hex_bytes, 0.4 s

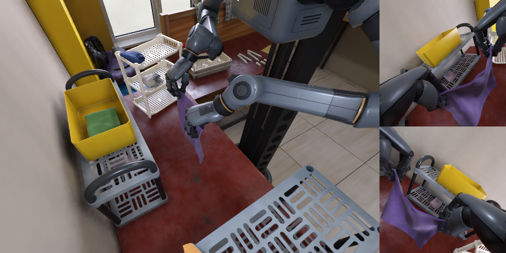R -56 470 583, -2 99 -14, -83 -10 -55, 0, tips 15 37 124, 24 52 125, 6 51 124, -13 48 121. L 6 468 403, -11 99 12, 99 10 10, 0, tips 16 -36 125, 24 -50 125, 6 -50 125, -13 -48 121. Base. Camera 743, -2 75 66, 100 3 0

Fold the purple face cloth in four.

800800800800800800FFF800800800800800800800800800800800800800800800800800800FFF800800800800800800800800800800800800800800800
